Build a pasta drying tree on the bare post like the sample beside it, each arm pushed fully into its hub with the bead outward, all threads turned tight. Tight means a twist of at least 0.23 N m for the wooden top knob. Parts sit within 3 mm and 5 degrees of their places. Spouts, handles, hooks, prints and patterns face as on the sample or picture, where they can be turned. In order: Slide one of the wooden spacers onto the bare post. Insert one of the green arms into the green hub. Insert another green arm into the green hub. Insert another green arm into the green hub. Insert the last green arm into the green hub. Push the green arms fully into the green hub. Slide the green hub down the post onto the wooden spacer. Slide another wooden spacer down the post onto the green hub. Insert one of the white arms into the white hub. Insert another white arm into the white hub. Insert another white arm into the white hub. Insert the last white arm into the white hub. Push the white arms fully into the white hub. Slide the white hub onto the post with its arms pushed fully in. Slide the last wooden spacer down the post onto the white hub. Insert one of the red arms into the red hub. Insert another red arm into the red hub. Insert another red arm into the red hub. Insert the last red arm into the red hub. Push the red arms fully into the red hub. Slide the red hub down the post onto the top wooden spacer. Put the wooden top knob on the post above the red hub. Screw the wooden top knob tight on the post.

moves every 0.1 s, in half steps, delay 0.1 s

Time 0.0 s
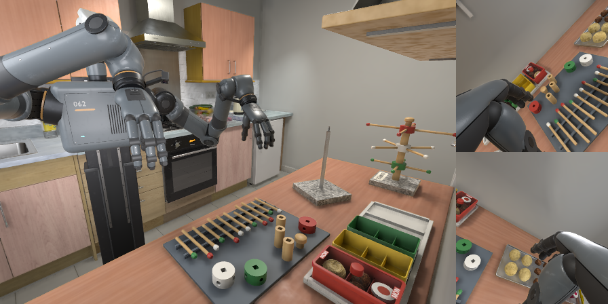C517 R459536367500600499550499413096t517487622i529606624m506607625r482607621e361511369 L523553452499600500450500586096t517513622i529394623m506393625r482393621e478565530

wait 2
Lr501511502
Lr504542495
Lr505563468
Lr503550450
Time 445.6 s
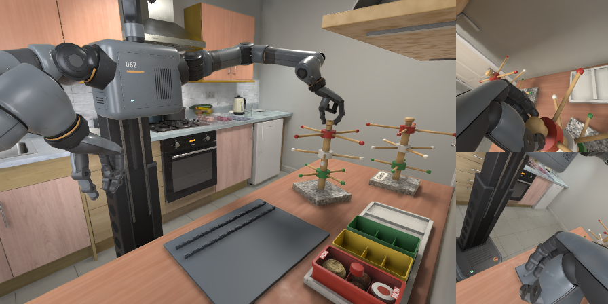C517 R434554360499600500528500596022t517528623i525567625m506566625r487540566e350499363 L601537478500600502402500520024t518473623i525433624m506432625r487460559e519470547

L500500500500544500500t501480494i499509498m500511496r500499498
L500498500500532500500t501482495i499507498
L502498499500520500500t501484496i500506499m500509497r500499499
L500498500500510500500t501484496r500499499
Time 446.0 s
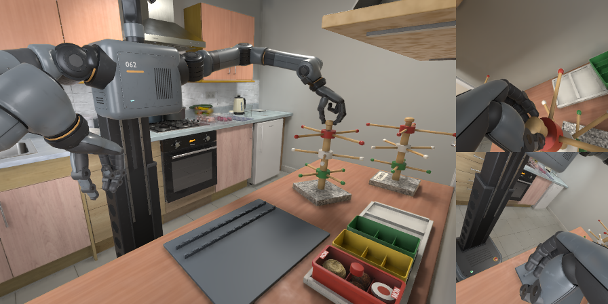C517 R434554360499600500528500596022t517528623i525567625m506566625r487540566e350499363 L601537478500600502409500543024t518474623i525433624m506433625r487459557e518470549

Lt501483495i499507498m500509497r500499499
Lt501484496i500506498r500498499
hold
Lt500488497i500505499m500507498
Lt500496499i500502500m500502499r500501500
L500500500500498500500t500501500i500499500m500499500
L500500500500496500500t500501500i500499500m500499500
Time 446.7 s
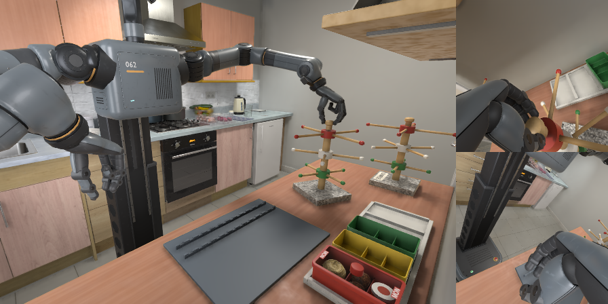C517 R434554360499600500528500596022t517528623i525567625m506566625r487540566e350499363 L601537478501600502411500545026t518475624i525432625m506432625r486457556e518470549

L500500500500492500500t500501500i500498500m500498500
L500500500500484500500t500502500i500498500m500498500
L499500498500474500500t500505500i501494500m500494500r500501502
L499500498500462500500t500507500i501494500m500494500r500501505
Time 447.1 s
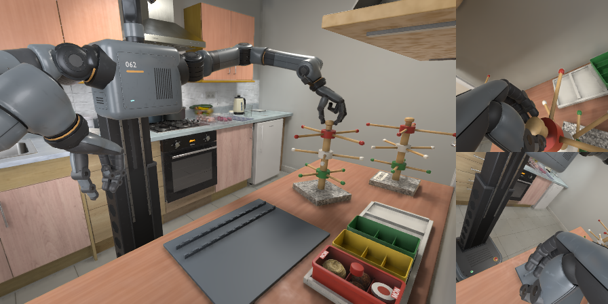C517 R434554360499600500528500596022t517528623i525567625m506566625r487540566e350499363 L601537478501600502408500539030t518477624i526431625m506430625r487458556e518470549

L500500500500454500500t499505500r500501505
L500500500500448500500i500498500r500501506
L500502500500442500500i500499500r500501505
L502500501502434499500r500500504
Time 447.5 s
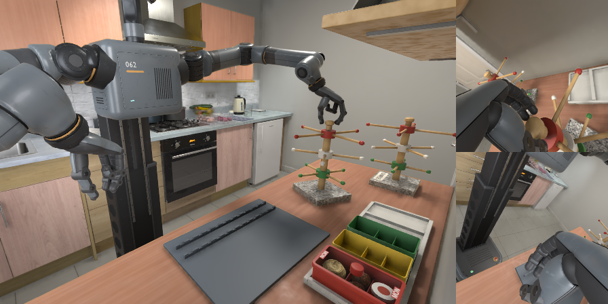C517 R434554360499600500528500596022t517528623i525567625m506566625r487540566e350499363 L601537478500600501400500507042t517483624i526425625m506424625r487459562e520470546

L502500501502426499500r500500503
L502500499500416500500
L502500499499412498500e536510429
L502502499502418499500
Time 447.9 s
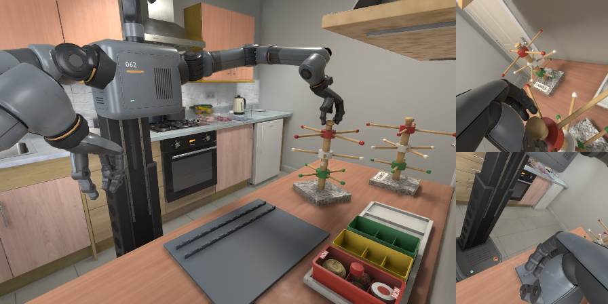C517 R434554360499600500528500596022t517528623i525567625m506566625r487540566e350499363 L601537478500600501415501447042t517483624i526424625m506424625r487460567e528473533

L500500500502428499500
L498502501502448499500
L498500501500468500500
L499500502500486500500
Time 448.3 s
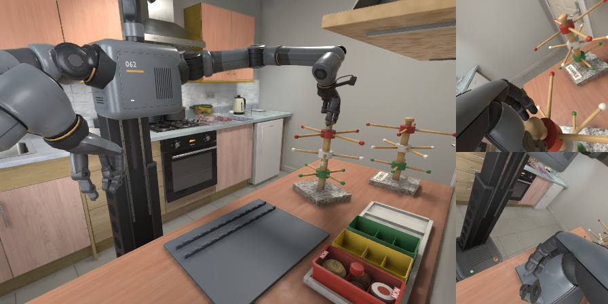C517 R434554360499600500529500596022t517528623i525567625m506566625r487540566e350499363 L601537478501600502448502414042t517483624i526424625m506424625r487460567e532475523

L501500502500496500500
L500500500
hold
Lt500497500i500502500m500503500
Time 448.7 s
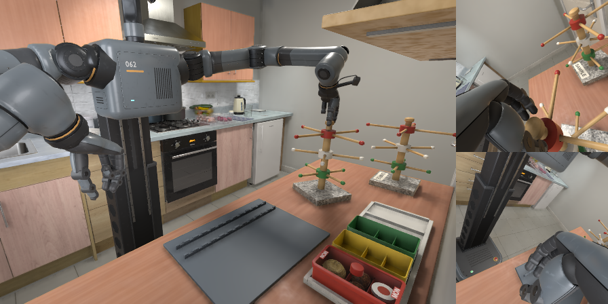C517 R434554360499600500528500596022t517528623i525567625m506566625r487540566e350499363 L601537478501600502452502412042t517483624i526424625m506424625r487460567e532475522

L500498500t500494500i500505500m500506500
L500498500500502500500
L498498501t500495500i500505500m500506500
L498498501t500496500i500504500m500506500
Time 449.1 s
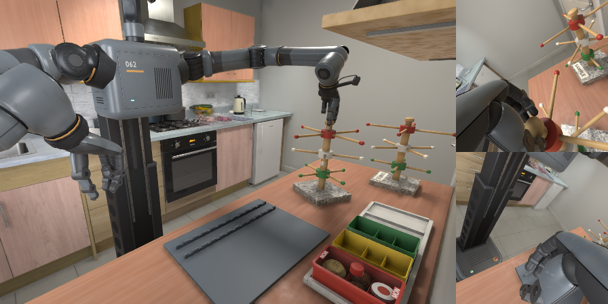C517 R434554360499600500528500596022t517528623i525567625m506566625r487540566e350499363 L601537478501600502451502413032t517478624i526429625m506430625r487460567e532475522

Lt500496500i500504500m500506500
L500500500500504500500t500500499i500505500m500500499
L499500498500516500500t500499500i500501500m500503499
L499500498501534502500t501490498i500504499m500507498r500500499
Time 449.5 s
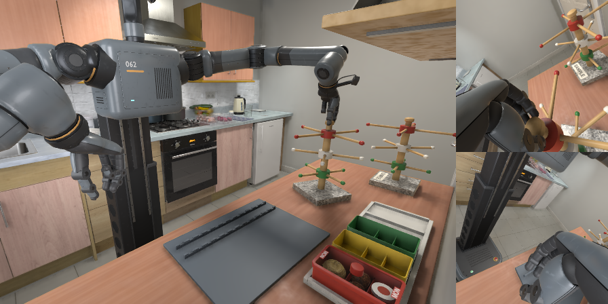C517 R434554360499600500528500596022t517528623i525567625m506566625r487540566e350499363 L601537478501600502447502415028t517477624i525432625m506432625r487460567e531475524

L499500498501562502500t501482496i499507498m500510497r500500497
L498500499498586501500t501482496
L498500499498592501500i499507498m500510496r500500497
L498500499501588502500t502481495i499509498m500511496r500500497
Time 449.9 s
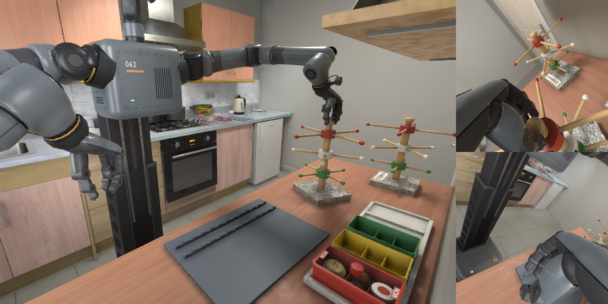C517 R434554360499600500528500596022t517528623i525567625m506566625r487540566e350499363 L601537478500600502410501457025t517474624i525433625m506433625r487460564e526472537

L498500499501580502500t502479493i499510497m500512495r500500497
L498500499498572501500t502476493i499511497m500513495r500500497
L498500499498564501500r500500497
L498500499500558500500t501480494i499509498m500512496
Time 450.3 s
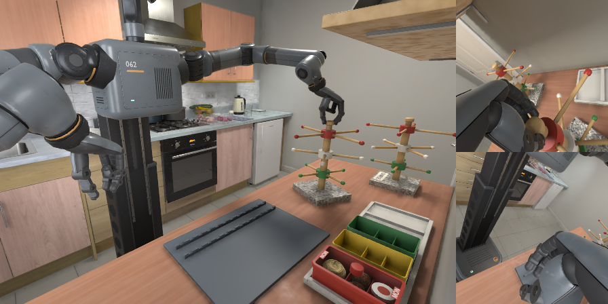C517 R434554360499600500528500596022t517528623i525567625m506566625r487540566e350499363 L601537478500600502400500505024t517474624i525433624m506433625r487460560e521470545

L498500499500552500500t502478493i499510497m500513495r500499498
L498500499500544500500t502480494i499509497m500512495r500499498
L499498498501532502500t501484495i499507498m500510496
L499498498501520502500t501483495i499508498m500511496r500499499
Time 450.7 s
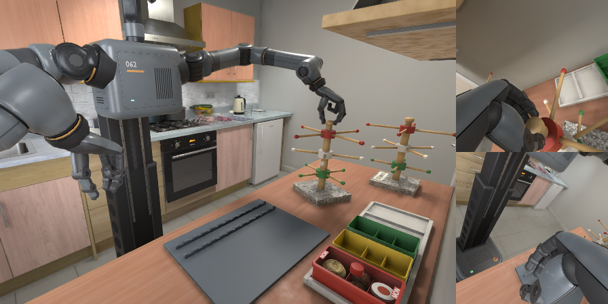C517 R434554360499600500528500596022t517528623i525567625m506566625r487540566e350499363 L601538478501600502408500540024t517474624i525433624m506433625r487459557e518470549

L499498498500510500500t501483495i499507498m500510496
L498498499t501482495i499508498r500498499
Lt502480494i499509498m500511496
Lt501482495i499508498
Lt501485496i500506498m500508497
